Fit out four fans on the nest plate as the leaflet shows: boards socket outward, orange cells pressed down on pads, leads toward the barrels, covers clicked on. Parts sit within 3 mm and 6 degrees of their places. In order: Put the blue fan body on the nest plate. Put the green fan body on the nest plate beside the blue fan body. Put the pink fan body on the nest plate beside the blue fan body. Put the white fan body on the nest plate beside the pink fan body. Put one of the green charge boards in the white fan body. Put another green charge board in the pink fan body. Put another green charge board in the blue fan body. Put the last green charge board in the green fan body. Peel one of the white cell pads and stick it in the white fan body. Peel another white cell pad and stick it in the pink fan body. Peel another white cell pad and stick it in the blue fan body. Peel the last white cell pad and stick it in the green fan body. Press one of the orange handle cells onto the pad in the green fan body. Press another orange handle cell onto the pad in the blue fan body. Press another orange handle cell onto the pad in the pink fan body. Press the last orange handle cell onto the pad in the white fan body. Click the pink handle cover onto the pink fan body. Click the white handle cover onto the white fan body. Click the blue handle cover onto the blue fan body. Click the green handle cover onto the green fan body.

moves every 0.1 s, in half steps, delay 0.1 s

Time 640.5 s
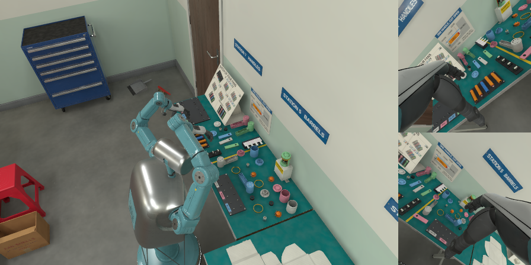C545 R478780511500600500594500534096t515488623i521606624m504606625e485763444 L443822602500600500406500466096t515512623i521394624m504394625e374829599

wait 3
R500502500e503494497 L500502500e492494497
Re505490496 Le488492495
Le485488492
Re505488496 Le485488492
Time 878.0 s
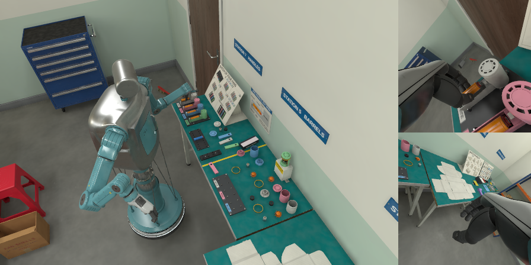C545 R418801419501600500582500443038t515520625i521573625m504573625e344800441 L444869715497600508534508406012t515467624i521440625m505439625e393829646

L501510502
L501510502
L500508500
L499508498
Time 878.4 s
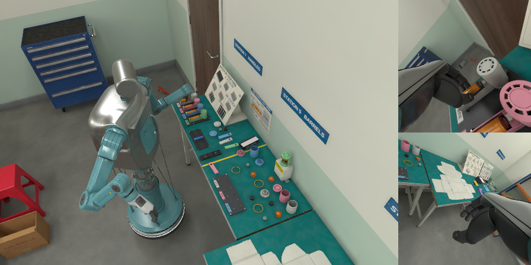C545 R418801419501600500582500443038t515520625i521573625m504573625e344800441 L444871715497600509535509407012t515467624i521440625m505439625e393830645

L502506499
L500504500
L500500500
hold
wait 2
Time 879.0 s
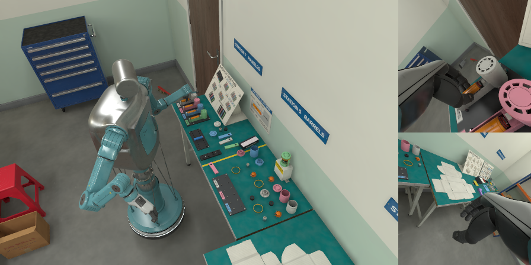C545 R418801419501600500582500443038t515520625i521573625m504573625e344800441 L444871715497600509535509407012t515467624i521440625m505439625e393830645

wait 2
Lt501489497i500507498m500504498
Lt500496499i500503499m500502499
Lt500501500i500499500m500499500
Lt500501500
Lt500501500i500498500m500498500
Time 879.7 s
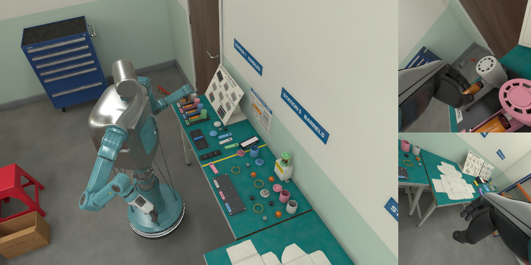C545 R418801419501600500582500443038t515520625i521573625m504573625e344800441 L444871715497600509535509407015t515469624i521439625m505439625e393830645

Lt500502500i500497500m500497500
Lt500503500m500497500
Lt500503500
L500500500499500498500t500499500i500502500m499502500
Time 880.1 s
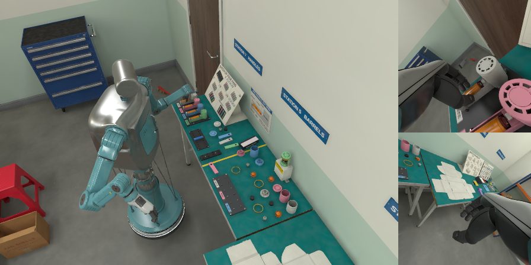C545 R418801419501600500582500443038t515520625i521573625m504573625e344800441 L444871715497600509535509407019t515470624i521436625m505436625e393830645

L501492502492500497500t500496500i500504500m499504500
L503486503485502495500i500504500m500504500
L503490503486502496500t500496500i500505500m500504500
L501498502493502498500t500497500i500505500m500504500
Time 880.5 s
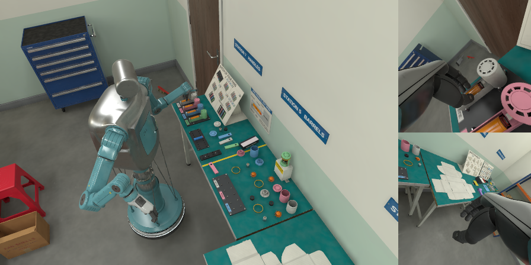C545 R418801419501600500582500443038t515520625i521573625m504573625e344800441 L444870715500600501534501406012t515467624i521441625m504440625e394829647

L500502500t500497500i500505500m500504500
Lt500497500i500505500m500505500
L499506498t500497500i500505500m500505500
L500510500t500497500i500505500m500505500
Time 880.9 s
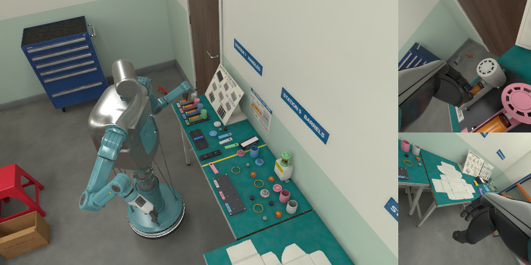C545 R418801419501600500582500443038t515520625i521573625m504573625e344800441 L444870715500600500533500406003t515464624i521447626m504445625e394829647

L502514499t500497500m500499500
L502516496t500496500
L500516494
Lt500496500
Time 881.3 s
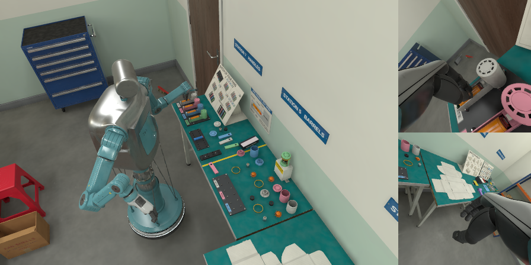C545 R418801419501600500582500443038t515520625i521573625m504573625e344800441 L444870715500600501533501406000t515461624i521449626m504444625e394829647

Lt500498499i500503499m500501500
Lt501492497i499507497m500504499
Lt501486494i499512495m500506497
L499518496t501490497i499510497m500504499
L500520494t501493498i500507498m501503499
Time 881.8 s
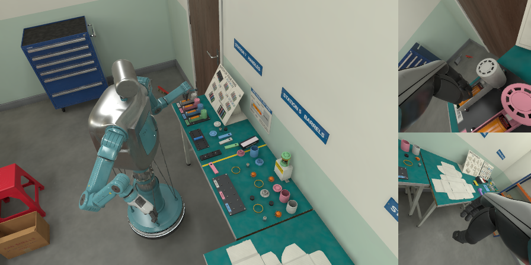C545 R418801419501600500582500443038t515520625i521573625m504573625e344800441 L444870715501600501534501406000t515460624i521449626m504445625e394829647

hold
hold
L500508497t500494498i499504498m500502499
L502498499t500501499i500497500m500497499
L502486496t500508500i500493499m500492500
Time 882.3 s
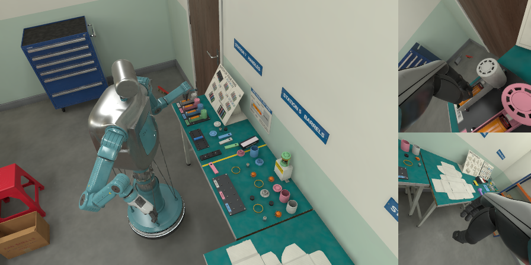C545 R418801419501600500582500443038t515520625i521573625m504573625e344800441 L444870715500600501534500406000t515461624i521451625m504445625e394829647

L505474485500504500500t500501500i500494500m500499500
L514474458500510500500t500505500i500489500m500496500
L525482431500516500500t500508500i500486500m500493500
L533490410500524500500t500514500i500484500m500486500
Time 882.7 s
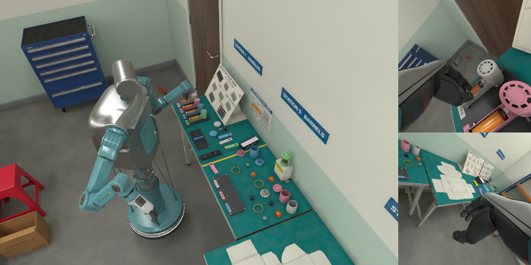C545 R418801419501600500582500443038t515520625i521573625m504573625e344800441 L447866709500600500529500404009t515465624i521442625m504441625e393830643

L538494401500530500500i500488500e480512465
L537498396498528501500e482508470
L537500396498526501500e483504486
L539502395498526501500e488502492
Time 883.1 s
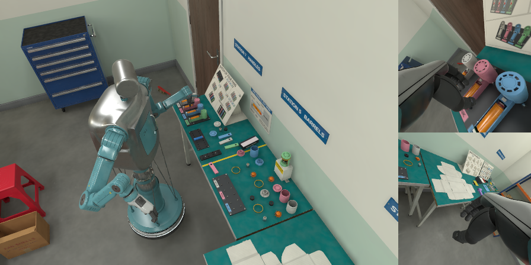C545 R418801419501600500582500443038t515520625i521573625m504573625e344800441 L455865688500600501509501400035t515478624i521428625m504428625e389832637

L540502397500526500500e493500504
L539502398499524498500e502500496
L537502396497524500500e511504482
L539502395497524500500
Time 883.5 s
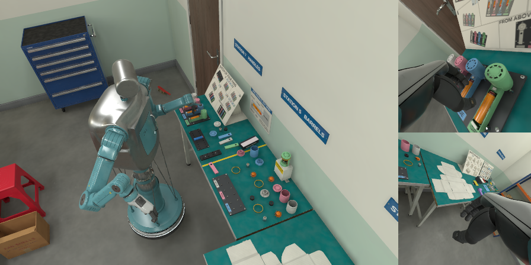C545 R418801419501600500582500443038t515520625i521573625m504573625e344800441 L463865666500600501491501400035t515478624i521428625m504428625e389833635

L539502395500524500500
L539502398500526500500
L539502398498526501500
L537502396497524500500e529504467
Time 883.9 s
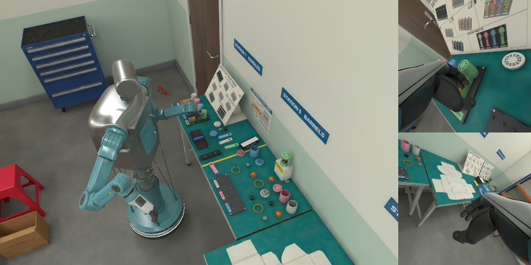C545 R418801419501600500582500443038t515520625i521573625m504573625e344800441 L470865646500600501474501403035t515478624i521428625m504428625e393834629

L537502396499524498500e531502468
L537502396500524500500
L540500397500526500500
L539500395497526500500
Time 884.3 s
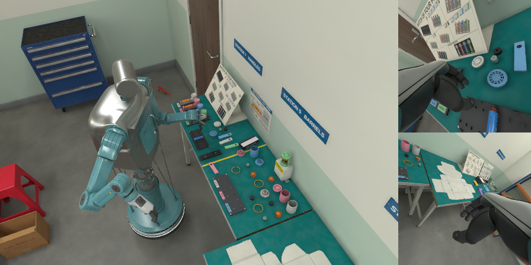C545 R418801419501600500582500443038t515520625i521573625m504573625e344800441 L480866621500600501455501411035t515478624i521428625m504428625e402834619

L537502396497524500500
L537502396500526500500
L536500395500528500500e540488463
L535500393499528498500e548484479
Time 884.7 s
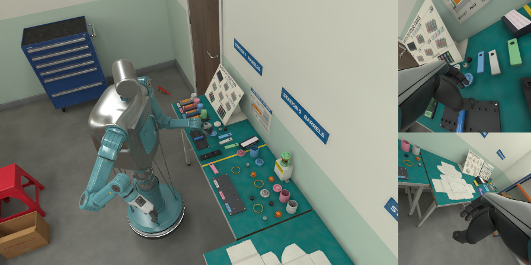C545 R418801419501600500582500443038t515520625i521573625m504573625e344800441 L487866602500600501441500419035t515478624i521428625m504428625e407833612

L533502395499530498500e553482488
L529502396498530501500e555478484
L523502393498528501500e557474480
L516502391497522500500e558468476
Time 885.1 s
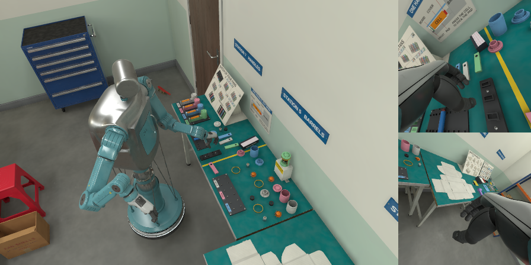C545 R418801419501600500582500443038t515520625i521573625m504573625e344800441 L495866576500600501423501436035t515478624i521428625m504428625e422828606

L506504391497520500500e556464470
L493508395497522500500e545466469
L482512402498524501500e536470471
L483518428498520501500e526478481
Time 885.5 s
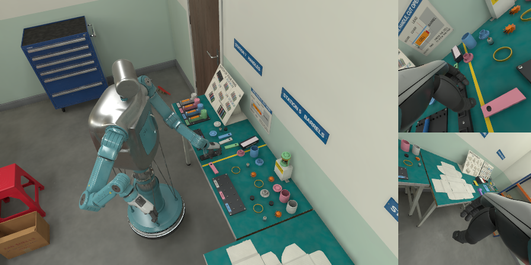C545 R418801419501600500582500443038t515520625i521573625m504573625e344800441 L496867553500600501414501449035t515478624i521428625m504428625e432820599

L489520457497512500500e516486488
L494514481497506500500
L498506494
hold
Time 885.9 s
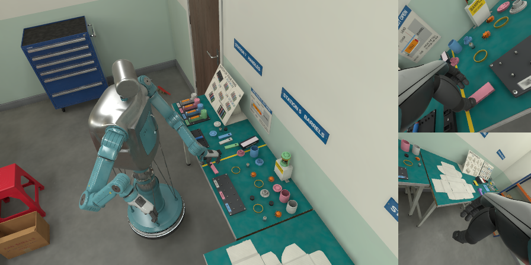C545 R418801419501600500582500443038t515520625i521573625m504573625e344800441 L494871545500600500410500456035t515478624i521428625m504428625e434818598

hold
L500516500e506496500
L499532498e508494501
L500536500e511492501
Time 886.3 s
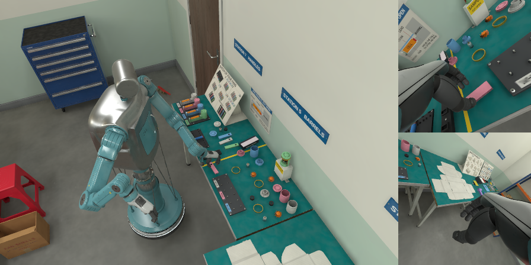C545 R418801419501600500582500443038t515520625i521573625m504573625e344800441 L493873545500600500410500456035t515478624i521428625m504428625e434818598

L499532498e511492501
L500526500e509492498
L500520500e506494498
L500512500
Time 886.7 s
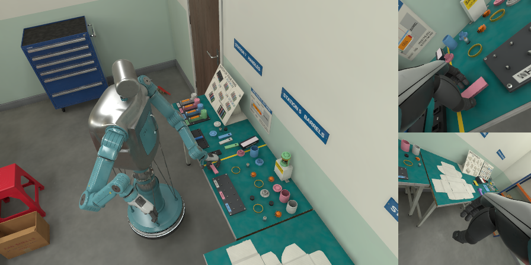C545 R418801419501600500582500443038t515520625i521573625m504573625e344800441 L493880544500600500410500456035t515478624i521428625m504428625e437816597

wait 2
Lt500498500i500502500m500502500
Lt500495500i500504500m500504500
Lm500504500
Li500505500m500504500
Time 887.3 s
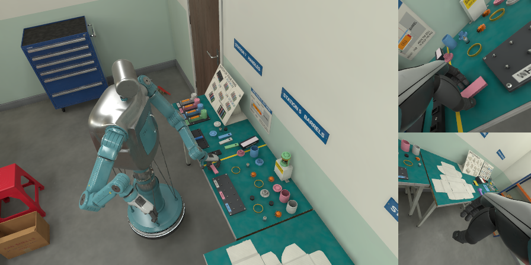C545 R418801419501600500582500443038t515520625i521573625m504573625e344800441 L493880544500600500410500456031t515476624i521430625m505431625e437816597

Lt500496500i500505500m500504500
Li500505500m500504500
L497504500t500496500i500506500m500504500
Lt500496500i500506499m500505500
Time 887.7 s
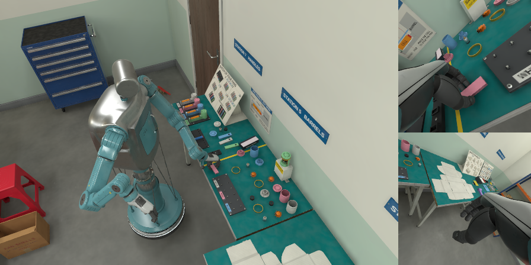C545 R418801419501600500582500443038t515520625i521573625m504573625e344800441 L494880544501600500410501456024t515473624i521433626m505435625e437816597

Lt500501500i500507499m499500500
Lt500499500i500502500m500501500
Lt501488497i499508498m500504498
Lt502476492i499514495m500508497
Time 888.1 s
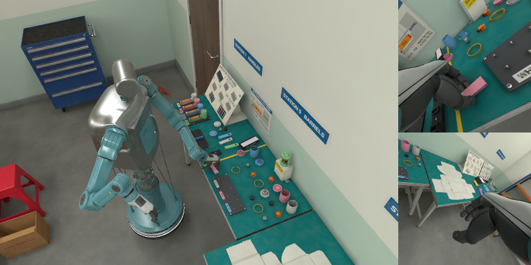C545 R418801419501600500582500443038t515520625i521573625m504573625e344800441 L494880544500600500410500456021t515472624i521436626m504436625e437816597

L498502501t503468488i499520492m500510496
L498490501t503470488m500510496e509496508
L497472503501504502500i499520492m501511495e518490521
L491452521500512500500e520496551
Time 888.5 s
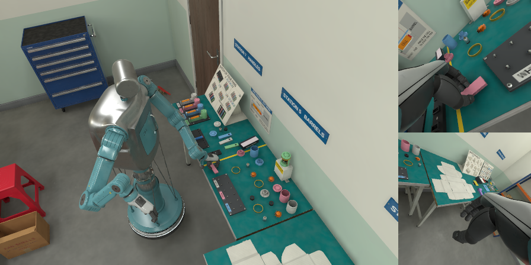C545 R418801419501600500582500443038t515520625i521573625m504573625e344800441 L493878545500600500410500457019t515470624i521437625m504436625e438816598

L481446543500520503500e515504582
L471456562498526504500e505510604
L466472574500532506500e493512614
L461482587500536506500
